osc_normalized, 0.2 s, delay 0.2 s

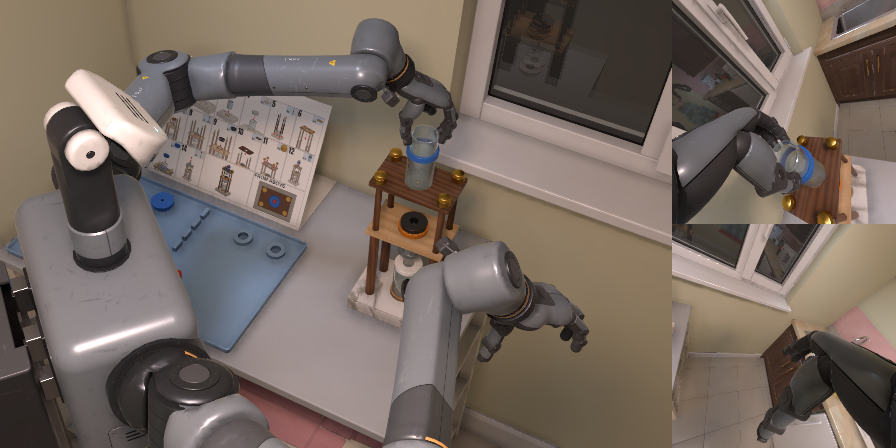R 542 -224 1335, 0 0 -100, 100 0 0, 96, tips 17 -13 122, 29 106 123, 6 107 125, -18 107 121. L 665 280 1252, -2 -1 -100, -99 16 1, 44, tips 18 -16 124, 26 -76 125, 6 -76 125, -14 -43 57. Base. Camera -14 -780 2315, 30 62 -72, 91 -40 3

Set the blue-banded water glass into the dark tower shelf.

[0.000, 0.000, 0.000, 0.000, 0.000, 0.000, -1.00, 0.000, 0.000, 0.000, 0.000, 0.000, 0.000, 0.000, 0.000, 0.000, 0.000, 0.000, 0.000, 0.002, 0.000, -0.104, -0.001, -0.004, -0.011, 0.39, 0.000, 0.000, 0.000, 0.000, 0.000, 0.000, 0.000, 0.000, 0.000, 0.000, 0.000, 0.000, 0.000, 0.000, 0.000]
